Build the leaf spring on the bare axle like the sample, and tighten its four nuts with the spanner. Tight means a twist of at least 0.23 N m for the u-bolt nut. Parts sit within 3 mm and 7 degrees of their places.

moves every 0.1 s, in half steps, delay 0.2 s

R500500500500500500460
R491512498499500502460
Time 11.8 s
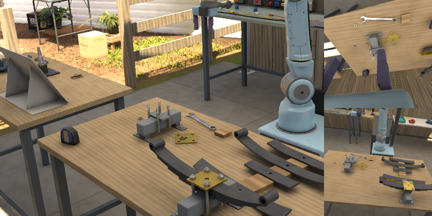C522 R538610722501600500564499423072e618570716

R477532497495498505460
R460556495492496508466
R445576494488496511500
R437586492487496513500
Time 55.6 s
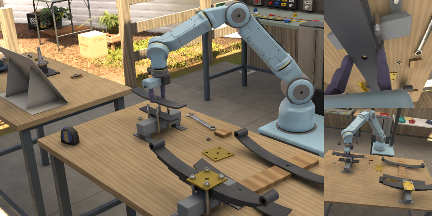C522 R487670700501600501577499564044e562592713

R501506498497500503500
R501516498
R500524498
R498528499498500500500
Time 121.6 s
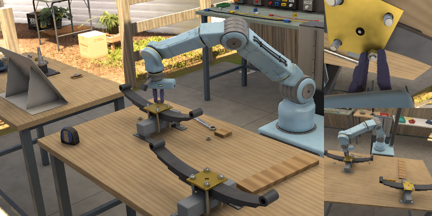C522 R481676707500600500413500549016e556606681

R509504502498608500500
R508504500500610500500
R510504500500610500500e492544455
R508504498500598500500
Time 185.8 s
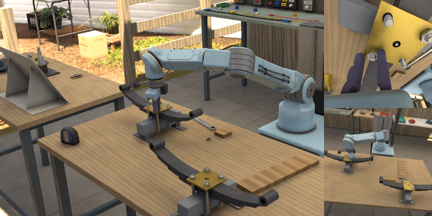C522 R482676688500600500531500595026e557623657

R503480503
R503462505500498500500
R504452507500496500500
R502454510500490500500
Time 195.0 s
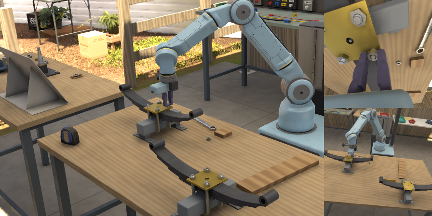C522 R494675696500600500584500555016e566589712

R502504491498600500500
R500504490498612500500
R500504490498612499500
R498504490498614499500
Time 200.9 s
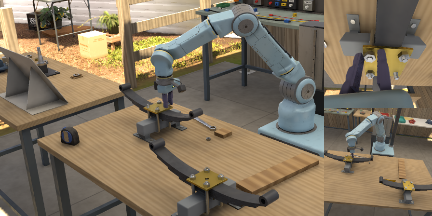C522 R491676692500600499463499407025e566592693

R511500504502392500500
R510500506500392500500
R508500506500390500500
R508500506500390502500
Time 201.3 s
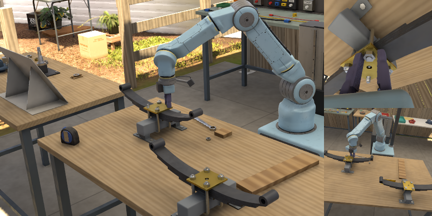C522 R494676693500600499552499415025e567590700

R506500509500390502500
R505500513500392502500
R501500512500390500500
R498500511502390500500
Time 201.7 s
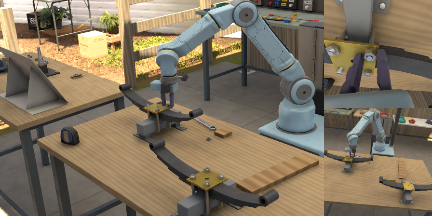C522 R495676694500600499598500481025e567588707

R496500511500390502500
R496500509500392502500
R494500508500404500500
R490500500500422500486
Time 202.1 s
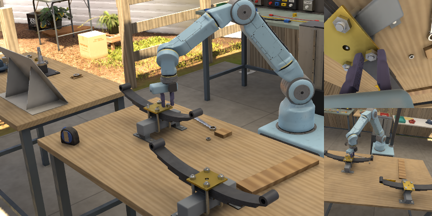C522 R495676697500600500581500559025e566589714

R494500499500454500500
hold
hold
hold
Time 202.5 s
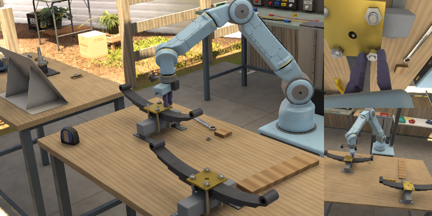C522 R493676697500600500553500585017e565590717

hold
R500500498500500500490
hold
R500500498500502500500
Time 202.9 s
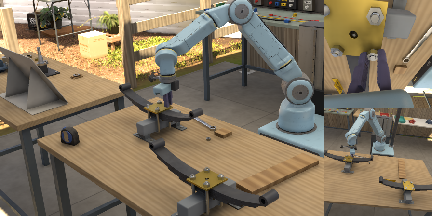C522 R493676697500600500553500585016e565590717

R500500498500520500500
R501500496500546500500
R503500493498574500500
R503500493498596500500
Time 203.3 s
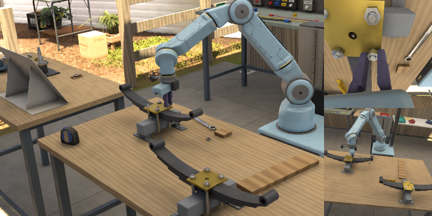C522 R494676697500600500567500574016e565590715

R502500491500608500500
R502500491498612500500e508498461
R500500490498612500500
R498500490498612499500
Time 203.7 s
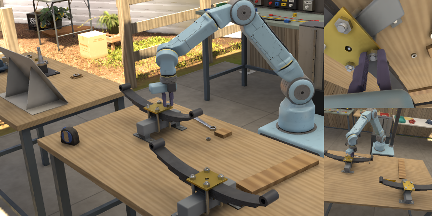C522 R494676695500600500600500508016e567589709

R498500492498610499500
R496500493500610498500
R496500493500608498500
R494502493498608499500
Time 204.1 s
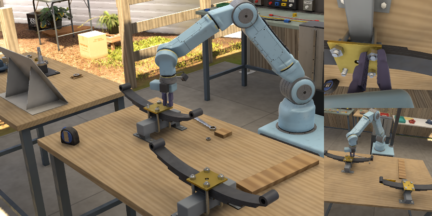C522 R493676694500600500565500424016e567590702

R495502495498612499500
R493502497498612499500
R493502497498610499500
R496502499498608499500
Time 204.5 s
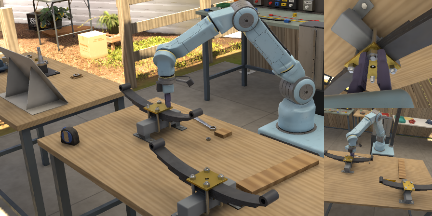C522 R492676693500600500497500400016e567591695

R496502499498610499500
R496502501498610499500
R497502503498610499500
R499502502498610499500
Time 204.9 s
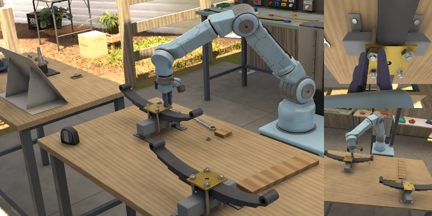C522 R490676694500600500419500442016e566594688

R500502502498610499500e498518457
R500502502498610499500
R503502503498612500500
R503502503498610500500
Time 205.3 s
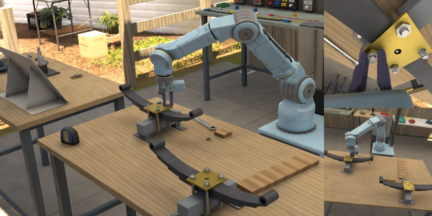C522 R490676696500600501402500521016e565598679

R504504501498608500500
R506504501498610500500
R506504499498610500500
R508504498498610500500
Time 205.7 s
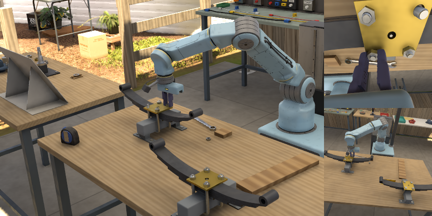C522 R491676697500600500450500586016e565603670

R507504496498610500500
R507504496498610500500
R507504494498594500500
R505504495498576500500
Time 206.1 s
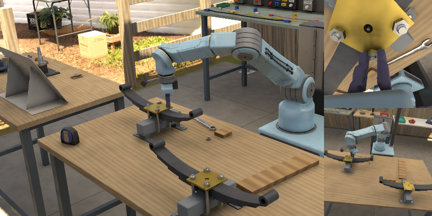C522 R493676697500600500528500596016e564611661

R503504495498546500500
R501504496500518500500
hold
hold
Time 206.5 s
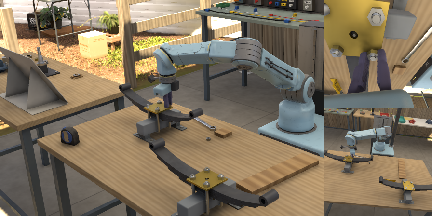C522 R493676697500600500554500584016e563616656

R500500500500500500500
hold
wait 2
R500500498500498500510
R500500498500498500509
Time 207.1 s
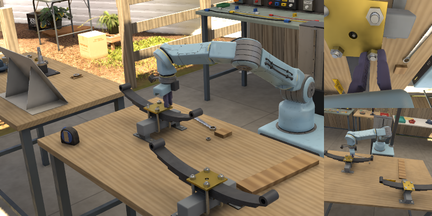C522 R493676697500600500555500584016e563616656

hold
R500500498500500500500
R500500500500494500500
R499502502498470500500
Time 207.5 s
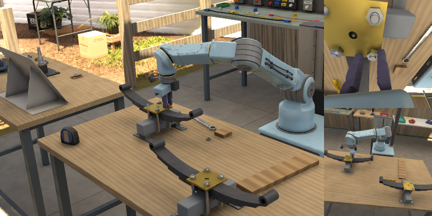C522 R493676697500600500554500584025e563616656

R499504504498444500500
R495504505500418500500
R490500502500398500500
R488498501500390500500
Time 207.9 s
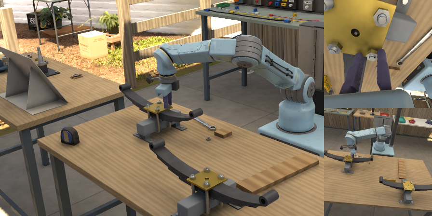C522 R493676698500600500519500598025e564611661

R487498497499390502500
R490500494498392500500
R492498494500390500500
R492498492500390502500
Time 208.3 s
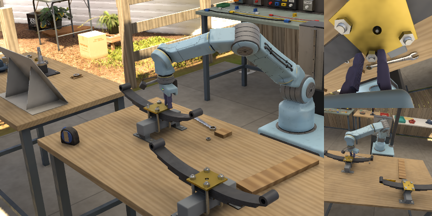C522 R491676697500600499449501586025e564603671

R494498491500390502500
R498500490500392500500
R499500488500390500500
R502500489500390500500
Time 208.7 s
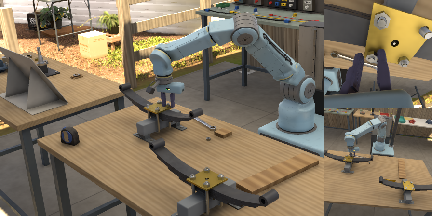C522 R489676695500600499401500510025e565598680

R504500491502392501500
R506500490500392502500
R508500492500390500500
R509500496502390500500
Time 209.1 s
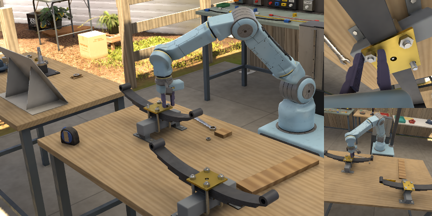C522 R490676693500600499425499433025e566594688

R509500496502390501500
R512498497500390502500
R512500499500390500500
R511500504500392500500
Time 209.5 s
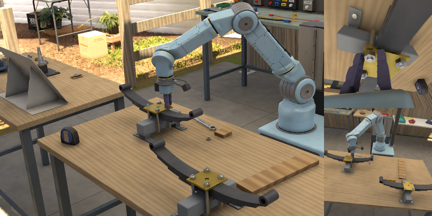C522 R492676692500600500489500401025e567591695

R510500506500390500500
R508498508500390502500
R508500506500388502500
R506500509500388500500
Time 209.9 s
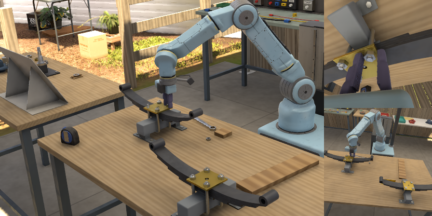C522 R494676693500600499573500431025e567589703

R503500512502392500500
R501500512500392502500
R498500511500390502500
R496500511500392500500
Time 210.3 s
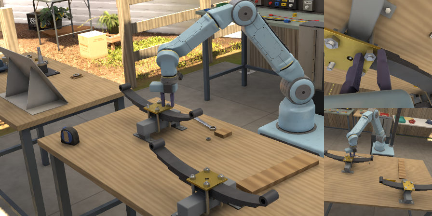C522 R495676695500600500600500508025e567588710

R494500510500396500500
R491500504500410500500
R492500500500432502486
R496500499500464500500
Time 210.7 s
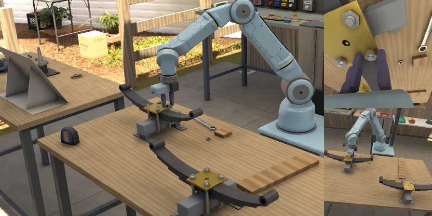C522 R494676697500600499571500570025e565590716

hold
hold
hold
hold
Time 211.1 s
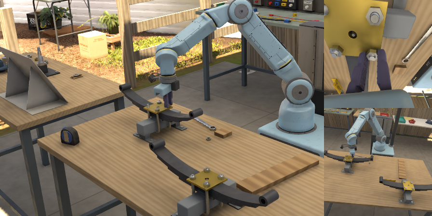C522 R493676697501600499553500585016e564590717

R498500499500502502490
hold
R498500499500500500500
hold
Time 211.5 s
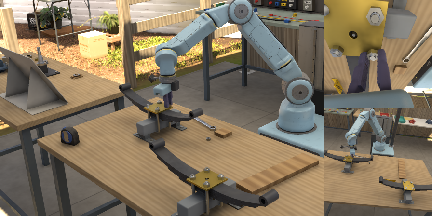C522 R493676697500600500554500584016e564590717

R500500498500506500500
R500502498500528500500
R501502496500554500500
R503502493500582500500
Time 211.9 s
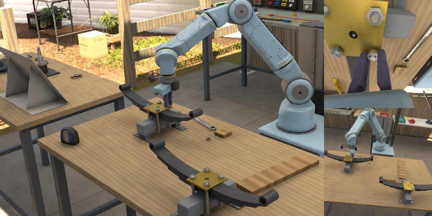C522 R494676697500600500561500580016e564590716

R503502493498602500500
R502502491498610500500
R500502492498612500500
R500502492498610499500
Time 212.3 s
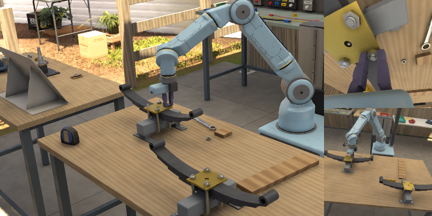C522 R494676696500600500598500521016e566589711

R498502492498610499500
R496502493500612498500
R496502493500610498500
R496502493500610498500e501506461
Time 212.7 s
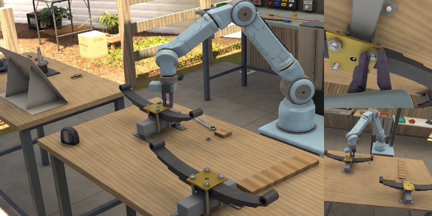C522 R494676694500600500582500442016e567589704

R495502495500610498500e499508461
R495502495498610499500
R495502497498608499500
R496502499498610499500
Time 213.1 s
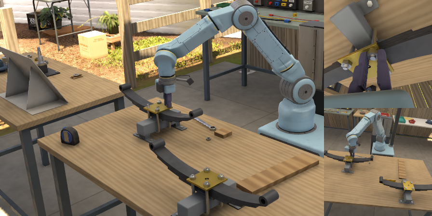C522 R492676693500600500522500403016e567591696

R496502499498610499500
R496502501498612499500
R496502501498610499500
R499502502498610499500
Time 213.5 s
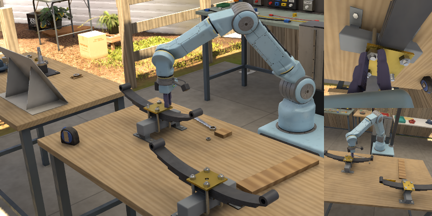C522 R491676694500600501435500424016e566593689

R499502502496612499500
R500502502496610499500e499520459
R502504501498610499500
R502504501498610499500
